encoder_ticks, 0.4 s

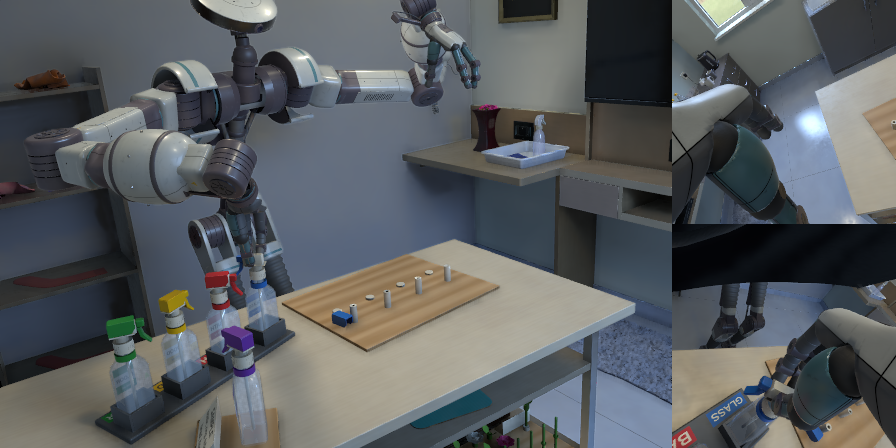R joints 98 65 -81 91 124 -98 -100, 593 -392 207, -4 2 -100, -62 78 4, 10, tips 21 44 153, 33 73 155, 8 75 154. L joints 77 71 -21 128 77 -102 43, 544 365 468, 0 0 -100, -100 0 0, 119, tips 21 14 152, 30 -130 154, 6 -130 154. Torso joints 508. Base. Camera 1637 -1059 656, -72 63 -31, 68 73 -9
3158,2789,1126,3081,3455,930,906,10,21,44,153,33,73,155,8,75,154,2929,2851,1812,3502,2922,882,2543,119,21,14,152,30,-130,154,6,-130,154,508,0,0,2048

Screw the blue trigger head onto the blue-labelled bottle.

3130,2852,1148,3132,3470,1086,1087,0,25,75,140,30,54,148,7,60,147,2930,2851,1812,3502,2922,882,2542,119,21,14,152,30,-130,154,6,-130,154,508,0,0,2048
